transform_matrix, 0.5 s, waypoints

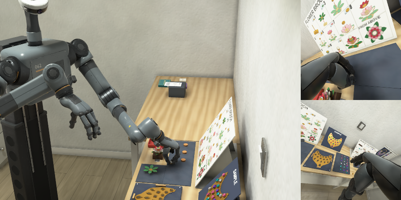R 540 -239 356, 0 0 -100, 100 0 0, 96, tips 17 -13 122, 29 106 123, 6 107 125, -18 107 121. L 649 200 26, -2 1 -100, -58 -81 1, 6, tips 16 -36 123, 24 -58 124, 6 -58 124, -13 -42 58. Base. Camera 1414 -1120 967, -51 77 -38, 84 55 -2
right matrix: 0.000 1.000 0.000 0.540 1.000 0.000 0.000 -0.239 0.000 0.000 -1.000 0.356; gripper: 0.096; thumb: 0.017 -0.013 0.122; index: 0.029 0.106 0.123; middle: 0.006 0.107 0.125; ring: -0.018 0.107 0.121
left matrix: 0.811 -0.584 -0.019 0.649 -0.584 -0.812 0.007 0.200 -0.020 0.005 -1.000 0.026; gripper: 0.006; thumb: 0.016 -0.036 0.123; index: 0.024 -0.058 0.124; middle: 0.006 -0.058 0.124; ring: -0.013 -0.042 0.058
base: 0.000 0.000 0.000

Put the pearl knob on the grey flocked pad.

right matrix: 0.000 1.000 -0.001 0.540 1.000 0.000 0.000 -0.239 0.000 -0.001 -1.000 0.356
left matrix: 0.812 -0.584 -0.011 0.649 -0.584 -0.812 0.004 0.200 -0.011 0.003 -1.000 0.023; gripper: 0.000; thumb: 0.016 -0.041 0.121; index: 0.024 -0.056 0.124; middle: 0.006 -0.055 0.123
